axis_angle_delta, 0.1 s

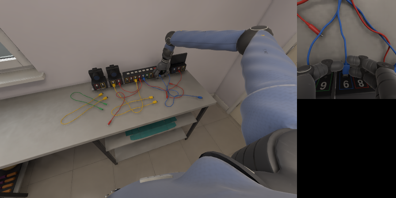R 897 -400 44, 15 10 -98, 2 99 11, 9, tips 0 -18 158, 15 9 160, -15 17 160. Base. Head -19 49. Camera 132 -33 711, 62 -21 -76, -32 -95 0

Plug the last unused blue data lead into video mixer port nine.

position: 0.3 -0.1 -0.2; rotation: -0.39 -0.67 0.63 0.1; gripper: 0.0; thumb: 0.0 0.7 -0.4; index: 0.0 -0.7 -0.4; middle: 0.0 -0.6 -0.3
base: 0.0 0.0 0.0
